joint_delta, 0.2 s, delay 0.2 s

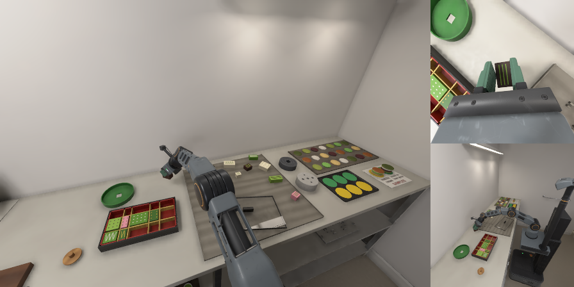R joints -8 57 54 41 41 115, 749 181 115, 46 50 -73, 74 -67 0, 30. Torso joints 490. Base. Head -18 31. Camera 25 138 691, 81 -27 -51, -31 -95 0

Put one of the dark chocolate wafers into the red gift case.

R418484527539556397498 B500500500
